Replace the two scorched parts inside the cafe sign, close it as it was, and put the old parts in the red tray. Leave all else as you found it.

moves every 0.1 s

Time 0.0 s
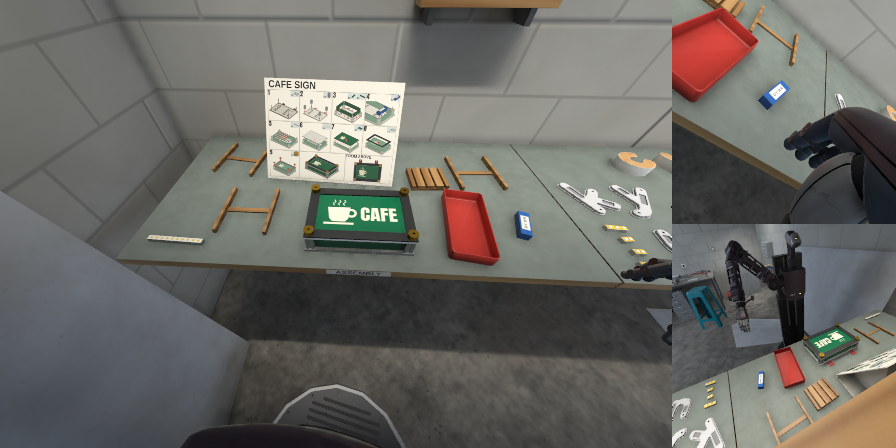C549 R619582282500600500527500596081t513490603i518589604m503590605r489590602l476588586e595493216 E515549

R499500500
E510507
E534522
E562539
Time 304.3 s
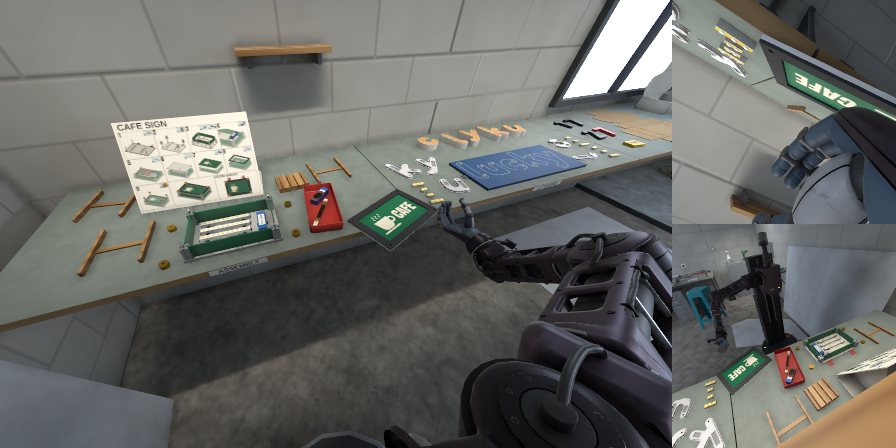C542 R588601381479432571457571555028t512519604i518560605m503559605r490560602l477562592e598562294 E472542

R494526484494485476500
R497525484494487479500
R499522486495488481500
R501519487496490484500
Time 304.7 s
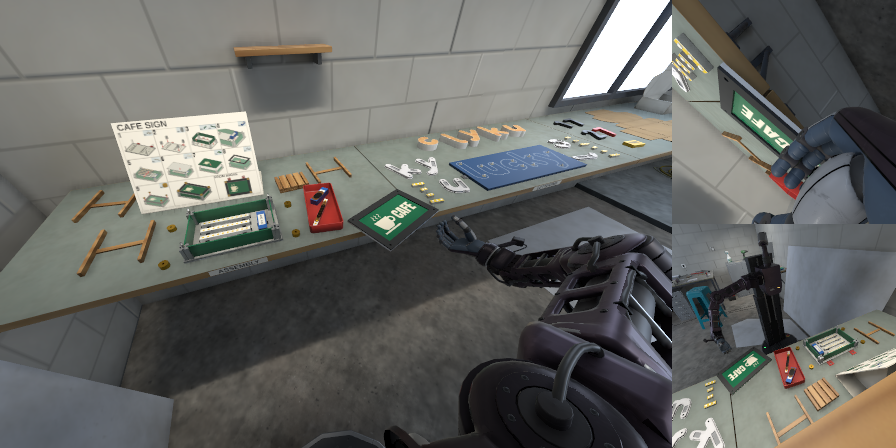C542 R586613375446450568473587542028t512519604i518560605m503559605r490560602l477562592e598562294 E472542

R501514490496493489500
R501509493497496493500
R500504496499498496500
R499501498500499498500
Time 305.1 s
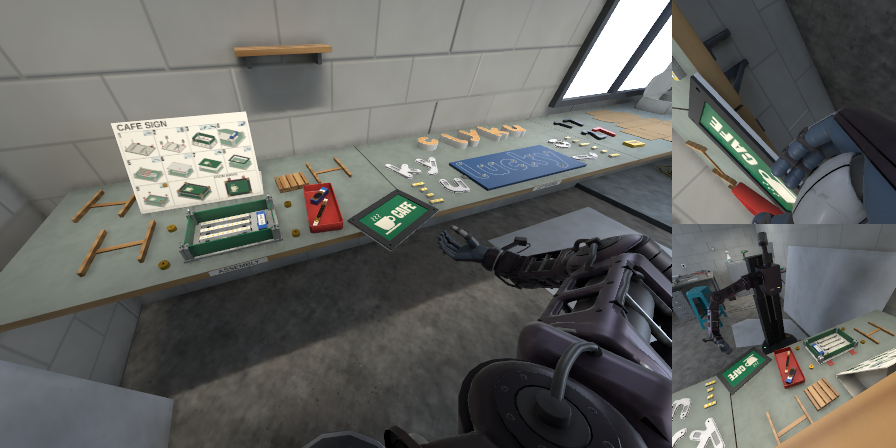C542 R586618372436460566481591536028t512519604i518560605m503559605r490560602l477562592e598562294 E472542

hold
hold
R495503503
R491509508
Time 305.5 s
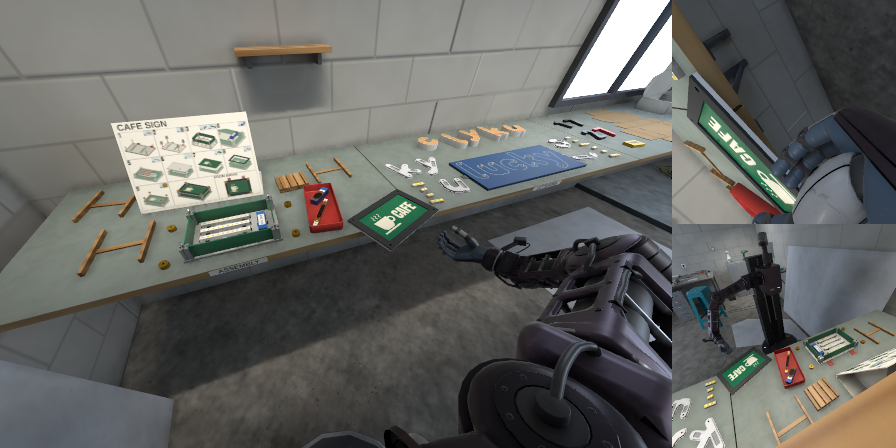C542 R586618372435460565481591536028t512519604i518560605m503559605r490560602l477562592e598563295 E472542

R485516514e486520513
R482521517
R484520514
R488513510
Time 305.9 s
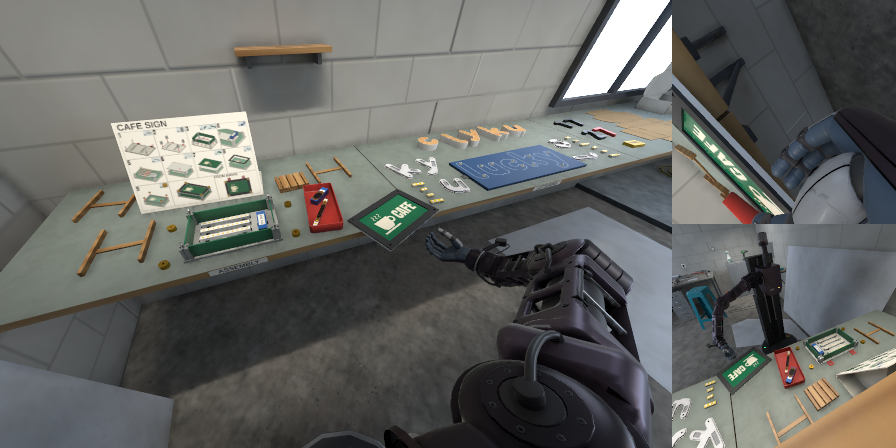C542 R580625378435460565481591536028t512519604i518560605m503559605r490560602l477562592e591572300 E472542

R493505505
hold
R499499499
hold
R499499500
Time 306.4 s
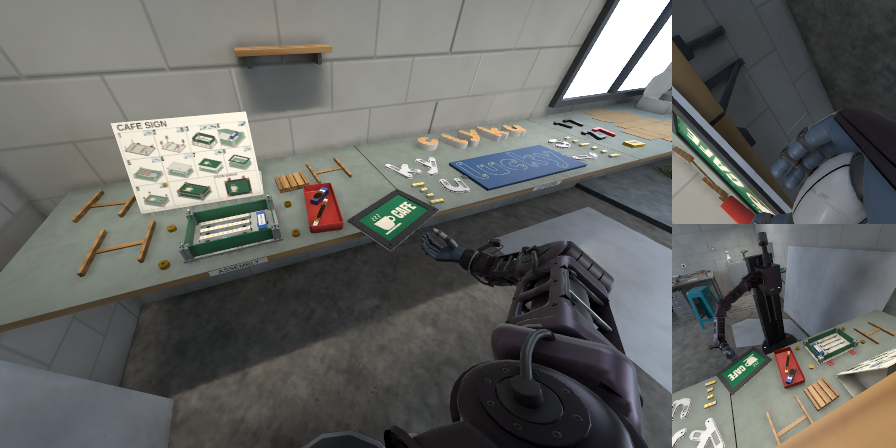C542 R578628380436460565481591536028t512519604i518560605m503559605r490560602l477562592e589574301 E472542

R496499502
R492499506
R488499511
R484499516
